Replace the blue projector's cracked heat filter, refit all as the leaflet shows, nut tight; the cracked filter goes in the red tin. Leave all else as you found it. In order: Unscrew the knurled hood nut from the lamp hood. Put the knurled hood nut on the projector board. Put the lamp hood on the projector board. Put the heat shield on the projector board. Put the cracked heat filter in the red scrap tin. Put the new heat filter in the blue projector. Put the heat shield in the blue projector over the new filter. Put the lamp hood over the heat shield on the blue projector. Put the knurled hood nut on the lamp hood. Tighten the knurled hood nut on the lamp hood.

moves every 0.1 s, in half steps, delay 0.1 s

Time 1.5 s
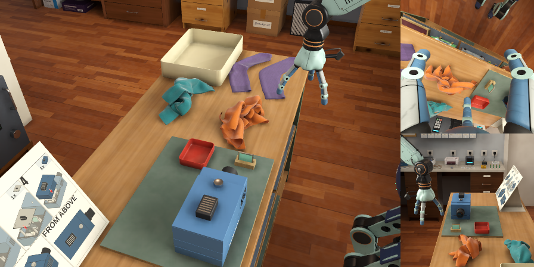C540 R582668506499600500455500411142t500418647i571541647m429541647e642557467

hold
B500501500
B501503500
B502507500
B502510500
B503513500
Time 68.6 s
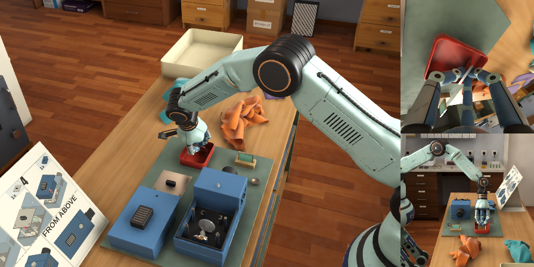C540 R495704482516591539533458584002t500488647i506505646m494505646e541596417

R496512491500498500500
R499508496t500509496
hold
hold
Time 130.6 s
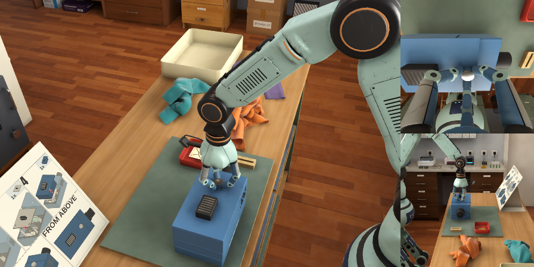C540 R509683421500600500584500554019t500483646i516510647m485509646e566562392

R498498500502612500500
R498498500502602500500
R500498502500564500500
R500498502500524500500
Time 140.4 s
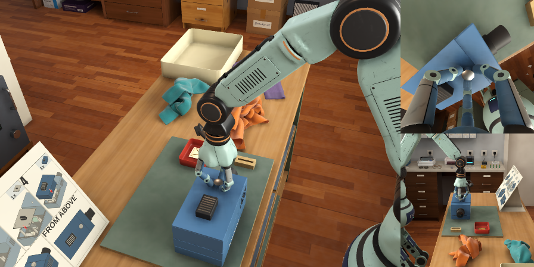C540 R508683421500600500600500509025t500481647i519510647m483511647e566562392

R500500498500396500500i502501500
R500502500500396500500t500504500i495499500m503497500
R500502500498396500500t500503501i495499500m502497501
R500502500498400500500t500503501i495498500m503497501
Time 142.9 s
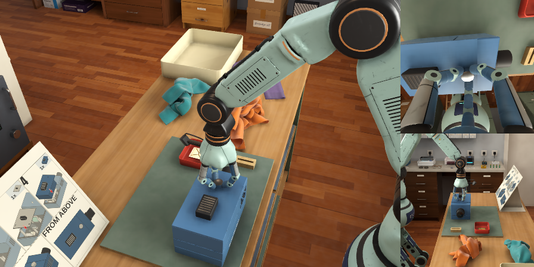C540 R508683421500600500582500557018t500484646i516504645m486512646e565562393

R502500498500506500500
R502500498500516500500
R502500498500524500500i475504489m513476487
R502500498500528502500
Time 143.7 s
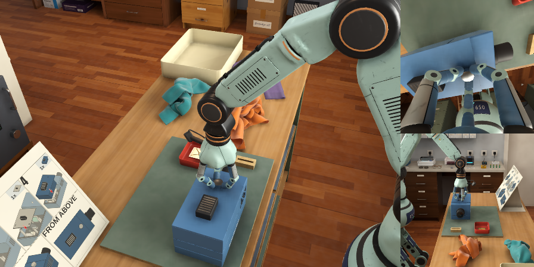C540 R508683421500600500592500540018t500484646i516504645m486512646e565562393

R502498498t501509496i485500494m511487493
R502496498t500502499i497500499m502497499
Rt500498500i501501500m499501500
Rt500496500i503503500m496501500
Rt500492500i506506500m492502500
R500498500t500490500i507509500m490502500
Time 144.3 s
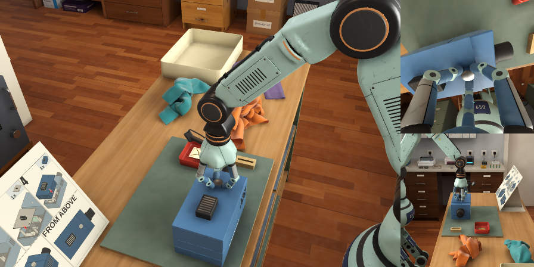C540 R508683421500600500592500539023t500481646i519504646m485514646e566562392

Rt500493500i506509500m493501500
R500490500t500491500i507508500m492502500
R500468500t500489500i509507500m490504500
R506444499
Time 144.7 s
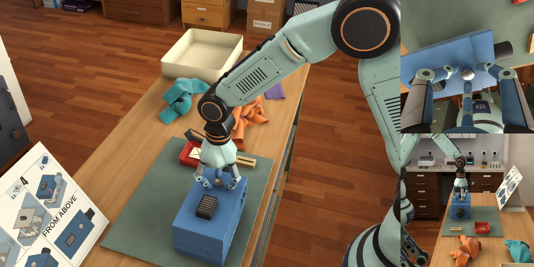C540 R508682421500600500592500539042t500471646i526514646m476515646e566562392

R522424498
R544422495
R570434492
R584450490
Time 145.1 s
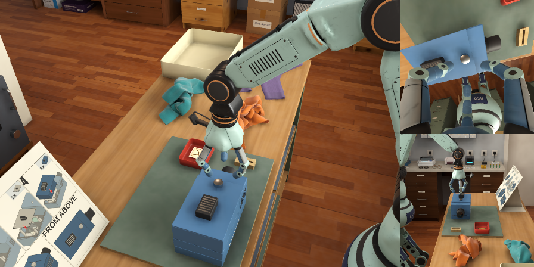C540 R514667420499600500592501539060t500462646i533518646m467519646e577556387

R589456488
R582466490
R564474492
R540482494
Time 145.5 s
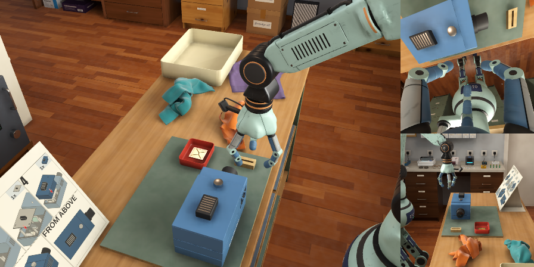C540 R532658418499600500592501539060t500462646i533518646m467519646e595550378

R518492498
R506498501
hold
hold
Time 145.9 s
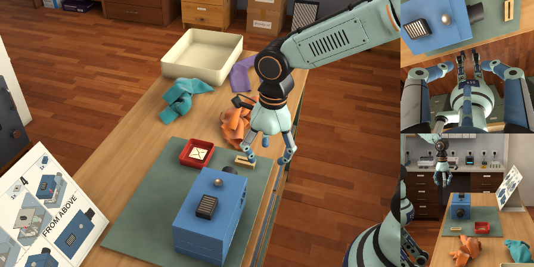C540 R537655417499600500592501539060t500462646i533518646m467519646e600549375

hold
hold
hold
hold
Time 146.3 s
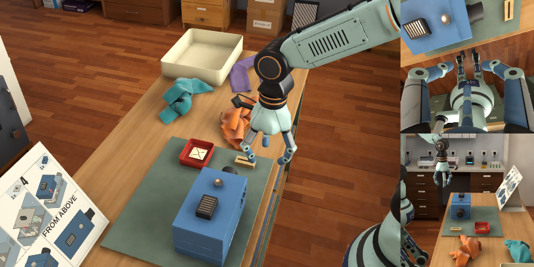C540 R537655417500600500592500539060t500462646i533518646m467519646e600549375

hold
hold
hold
hold
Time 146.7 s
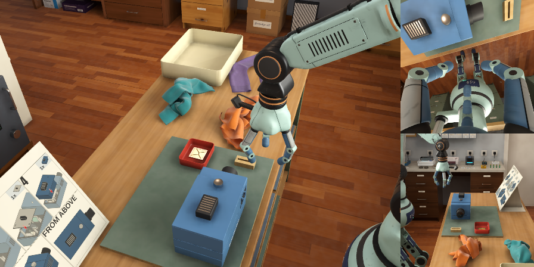C540 R537655417500600500592500539060t500462646i533518646m467519646e600549375

done
